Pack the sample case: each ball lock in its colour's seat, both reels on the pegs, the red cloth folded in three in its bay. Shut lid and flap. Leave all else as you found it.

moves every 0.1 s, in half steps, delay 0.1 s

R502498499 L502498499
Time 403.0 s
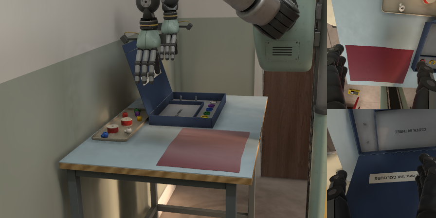C516 R507571722500600500473500404126t500425645i523574647m500574647r477574647e575483743 L487568606500600501526500597126t500576645i523426647m500426647r477426647e506475537

R502492499 L502494499
R502480499e496482498 L503480498e498484501
R503462498e496464498 L503462498e498466501
R503450498e496456498 L503450498e500456503
R503450498e496458498 L503450498e500456503
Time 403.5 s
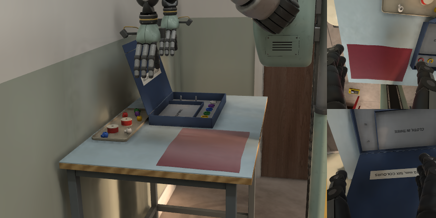C516 R507565722500600500473500404126t500425645i523574647m500574647r477574647e575479743 L487562606500600500526500597126t500576645i523426647m500426647r477426647e506471537

R502454499e495458496 L502454499e500458503
R500460497e493460498 L500462500e498462504
R500472497e492466499 L502474499e494468505
hold
hold
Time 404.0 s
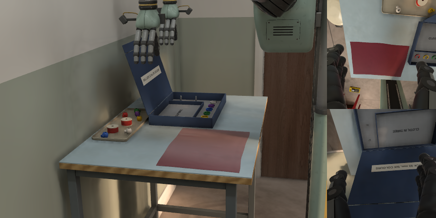C516 R506555722500600500473500404126t500425645i523574647m500574647r477574647e575468743 L487552606500600501526500597126t500576645i523426647m500426647r477426647e506459537

hold
hold
hold
B500499498
B499491488
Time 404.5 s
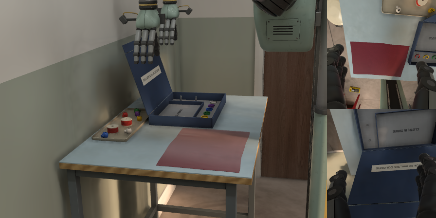C516 R507555722500600500473500404126t500425645i523574647m500574647r477574647e575467743 L487553606500600501526500597126t500576645i523426647m500426647r477426647e506459537

B498480472
B496468456
B495459444
L508496511 B494453437
B493453436
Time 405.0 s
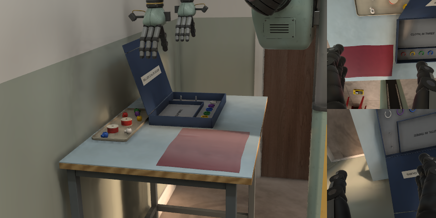C516 R530555750500600500459500409126t500425645i523574647m500574647r477574647e597468759 L494553638500600501540499592126t500576645i523426647m500426647r477426647e503459563

B493456438
B495463448
B496472461
B498484477
hold
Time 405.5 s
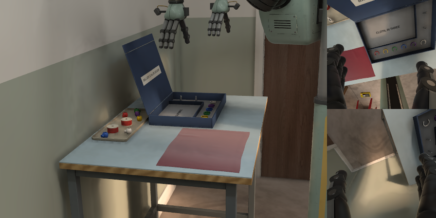C516 R569556782500600499442499419126t500425645i523574647m500574647r477574647e638467778 L512552679500600500557500582126t500576645i523426647m500426647r477426647e505459605

hold
hold
hold
hold
hold
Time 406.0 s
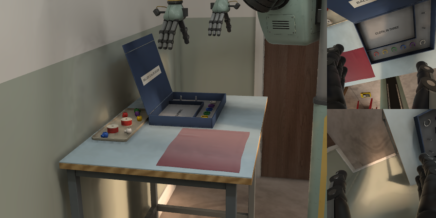C516 R568555781500600500442500419126t500425645i523574647m500574647r477574647e640467778 L510553679500600501557499582126t500576645i523426647m500426647r477426647e505459608

hold
hold
hold
hold
L485510479502498499500t500497500i500503500m500503500r500503500
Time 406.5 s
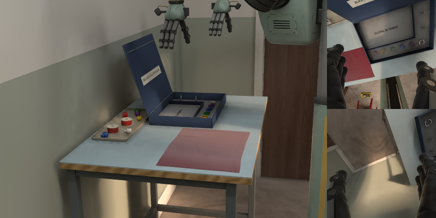C516 R569555782500600500442500419126t500425645i523574647m500574647r477574647e641467779 L511553680500600501557500582126t500576645i523426647m500426647r477426647e505459608

L468520459504494499500t500494500i500506500m500506500r500506500
L447534437506492498500t500491500i500509500m500509500r500509500
L430546422506490498500t500489500i500510500m500510500r500510500
L425556414506488498500t500490500i500511500m500511500r500511500
L425560414508488497500t500492500i500511500m500511500r500511500e493552413
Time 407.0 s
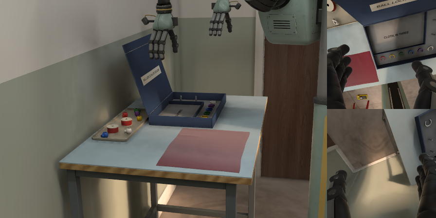C516 R569555782500600499442500419126t500425645i523574647m500574647r477574647e641467779 L500560668501600504553496585114t500567645i523435647m500435647r477435647e502466594

L427564417508488497500t500494500i500511500m500511500r500511500e494566418
L429566420506488498500t500494500i500511500m500511500r500511500e496576424
L429570420506488498500t500494500i500511500m500511500r500511500e500582433
L429570420506488498500t500493500i500511500m500511500r500511500
L430570422506488498500t500492499i500511500m500511500r500511500e511560447
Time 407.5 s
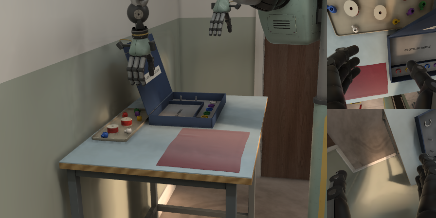C516 R569555782500600500442500419126t500425645i523574647m500574647r477574647e641467779 L477580643504599512541487590085t500556646i523453647m500453647r477453647e501486571

L430572422509488498500t500491499i500512500m500512500r500512500e510556463
L433576425508488497500t500490500i500512500m500512500r500512500e507552472
L434578427506488498500t500490500i500512500m500512500r500512500
L439578431506488498500t500490500i500512500m500512500r500512500
L446574440506488498500t500490500i500511500m500511500r500511500
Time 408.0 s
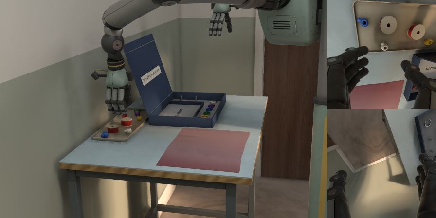C516 R569555782500600500442500419126t500425645i523574647m500574647r477574647e641468779 L458602622506598519530480593057t500545645i523470647m500470647r477470647e503500561

L466566460t500489500i500506500m500506500r500506500
L487550482501498502500t500489500i500505500m500505500r500505500
L498526497t500488500
Lt500487500
Lt500493498i500504499m500504499r500504499
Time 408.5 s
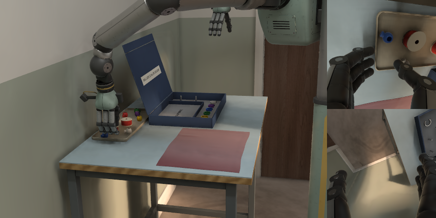C516 R569555782500600500442500419126t500425645i523574647m500574647r477574647e641468779 L451616615506597522526477594033t500530645i523479647m500479647r477479647e502506564

Lt500499500i500500499m500500499r500500499
Lt500498500i500499500m500499500r500499500
Lt500496500i500501500m500501500r500501500
L504496499t500488497i500505499m500505499r500505499
Lt500498500i500499500m500499500r500499500
Li500498500m500498500r500498500
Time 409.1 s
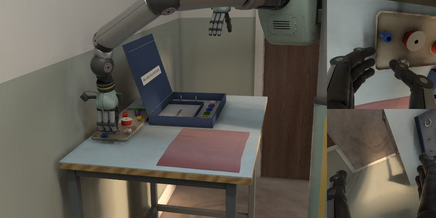C516 R569555782500600500442500419126t500425645i523574647m500574647r477574647e641468779 L451616615506597522526478594022t500522644i523482646m500482646r477482646e502506564

L503496500
hold
hold
L502518496
L502536493
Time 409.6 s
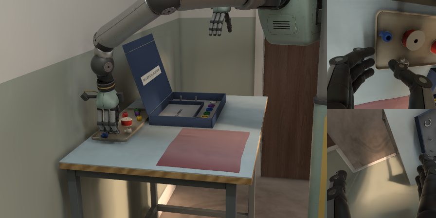C516 R569555782500600500442500419126t500425645i523574647m500574647r477574647e641468779 L451616615506597522526478594024t500522645i523480646m500480646r477480646e502506563

L502540493
L502534499
L503518500
L503504500
hold
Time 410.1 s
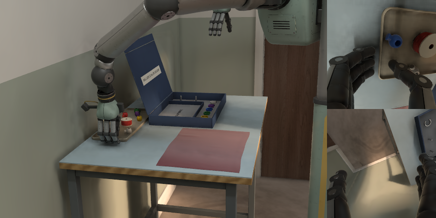C516 R569555782500600500442500419126t500425645i523574647m500574647r477574647e641468778 L451624614506597522526478594024t500522645i523480646m500480646r477480646e501510566

Li500499501m500499501
Lr500499501
hold
Lt500498500i500500501m500501501r500500501
L502500499t500495500i500504500m500504500r500504500
Li500505500m500505500r500505500
Lt500495500i500505500m500505500r500505500
L503498500t500497499i500501500m500502500r500501500
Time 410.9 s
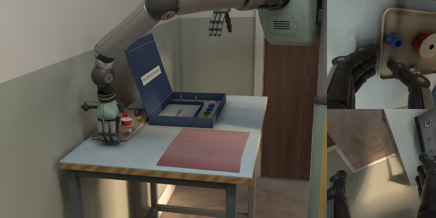C516 R569555782500600500442500419126t500425645i523574647m500574647r477574647e641468779 L451624614506598521526478594016t500518645i523484646m500484646r477484646e501510566

Lt500493498i500503499m500504499r500503499
Lt500492497i500504499m500504499r500504499
Lt500490496i500506498m500506498r500506498
Lt500491496i500505498m500505498r500505498
L503498498t500503503i500500501m500500501r500500501
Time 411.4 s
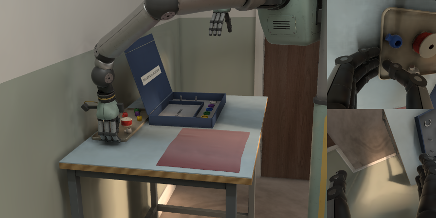C516 R569555782500600500442500419126t500425645i523574647m500574647r477574647e641468779 L451624614506597522526478594002t500509642i523489645m500489645r477489645e501510566

Lt500503504i500501502m500502502r500501502
Lt500508504
Li500504501m500504501r500504501
L501500502i500505500m500506500r500505500
Lt500502500i500506500m500501500r500506500
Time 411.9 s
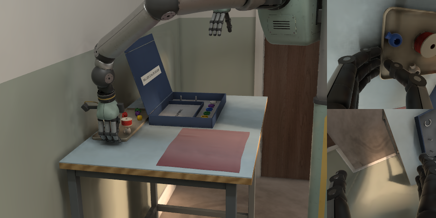C516 R569555782500600500442500419126t500425645i523574647m500574647r477574647e641468779 L451624614506597522526478594004t500514645i523491647m500492647r477491647e501510566

Lt500494498i500502499m500503498r500502499
L503500500t500489496i500503498m500504498r500502498
Lt500486494i500504497m500506497r500503497
Lt500488495r500504497
Li500506497m500506497r500505498
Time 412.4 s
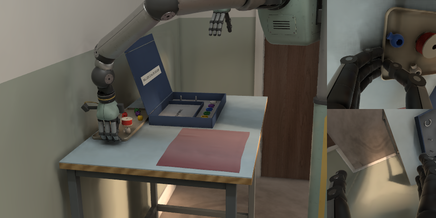C516 R569555782500600500442500419126t500425645i523574647m500574647r477574647e641468779 L451625614506597522526478594000t500511644i523494646m500494646r477494646e500510566

hold
hold
L502496496
L501496492500502497500
L498496487
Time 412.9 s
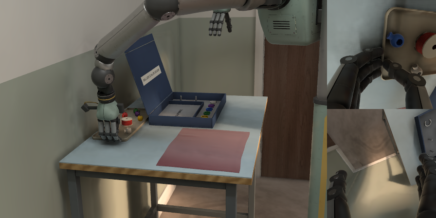C516 R569555782500600500442500419126t500425645i523574647m500574647r477574647e641468779 L451625614506597522526478594000t500511644i523494646m500495646r477495646e501510566

L497496482
L496496478
L495496474
L494496472
L495496474
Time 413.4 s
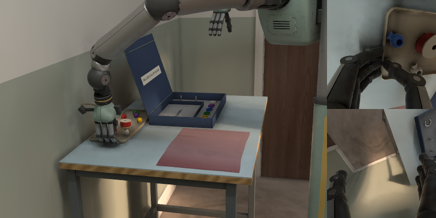C516 R569555782500600500442500419126t500425645i523574647m500574647r477574647e641468779 L450625607507597522526477594000t500511644i523494646m500495646r477494646e501510565

L494496475
L493498473
L494498472
L497496472
L497496472
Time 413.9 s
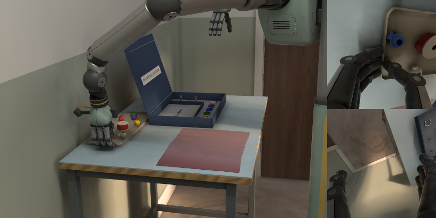C516 R569555782500600500442500419126t500425645i523574647m500574647r477574647e641468779 L448625600507597522526477594000t500511644i523494646m500495646r477494646e502511563

L494496472
L494498472
L495498474i500504498m500507497
L495496474
L495496474
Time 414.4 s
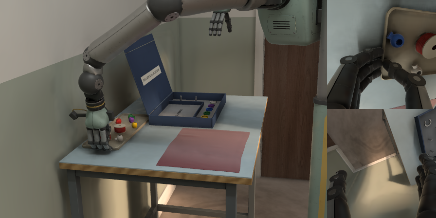C516 R569555782500600500442500419126t500425645i523574647m500574647r477574647e641468779 L446625592507597522526477594000t500511644i523494646m500495646r477494646e503511562

L495496474
L494496475
L494496472
L495498474
L495498474
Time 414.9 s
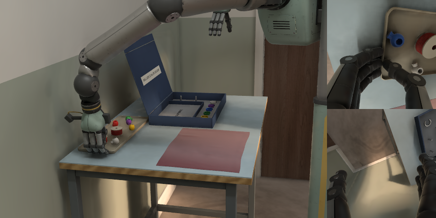C516 R569555782500600500442500419126t500425645i523574647m500574647r477574647e641468779 L444625585507597522526477594000t500511644i523494646m500495646r477494646e503511562

L495496474
L495496474
L495496474
L495496474
L494496472
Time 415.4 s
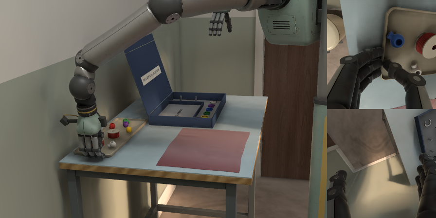C516 R569555782500600500442500419126t500425645i523574647m500574647r477574647e641468779 L442625577507597522526477594000t500511644i523494646m500495646r477494646e503512562

L494496472
L497496472
L497496472
L497496475
L496496478
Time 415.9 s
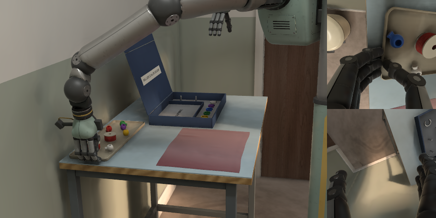C516 R569555782500600500442500419126t500425645i523574647m500574647r477574647e641468779 L440625570507597522526477594000t500511644i523494646m500495646r477494646e502514563

L496496481
L498498487
L500498490
hold
L503496498
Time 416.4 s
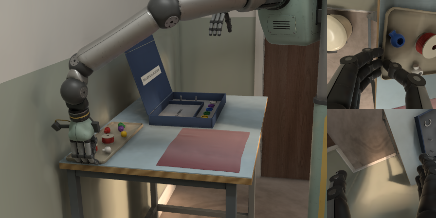C516 R569555782500600500442500419126t500425645i523574647m500574647r477574647e641468779 L438625566507597522526477594000t500511644i523494646m500495646r477494646e502516565

hold
hold
Lt500492497i500503499m500506497r500504498
Lt500497499i500501500m500502499r500501500
Lt500501500i500499500m500499500r500499500
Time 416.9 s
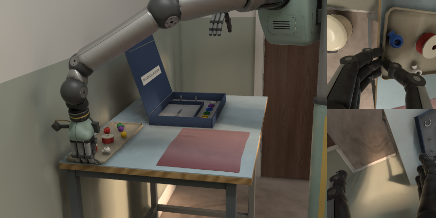C516 R569555782500600500442500419126t500425645i523574647m500574647r477574647e641468779 L438625565507597522526477594000t500511644i523494646m500495646r477494646e502516565

hold
Lt500501500i500499500m500499500r500499500
Lt500501500i500499500m500499500r500499500
Lt500503500i500497500m500497500r500497500
Lt500508500i500491500m500491500r500491500
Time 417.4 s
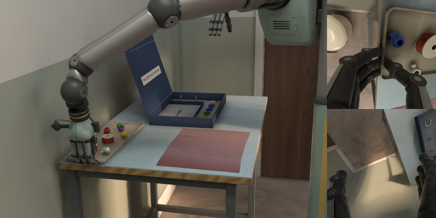C516 R569555782500600500442500419126t500425645i523574647m500574647r477574647e641468779 L438625565507597522526477594003t500513645i523492646m500493646r477493646e502516565

Lt500508500i500491500m500490500r500490500
Lt500505500i500492500
hold
hold
L503494500
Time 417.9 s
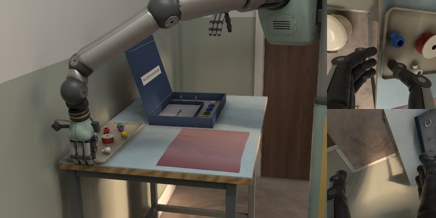C516 R569555782500600500442500419126t500425645i523574647m500574647r477574647e641468778 L438625565507597522526477594019t500520645i523483646m500483646r477483646e502516565

L502474496
L498452491498498501500t500502500i500497500m500497500r500497500
L495438494494482502500t500506500i500494500m500494500r500494500
L491440502490464500500t500508500i500492500m500492500r500492500
L488464514486446501500
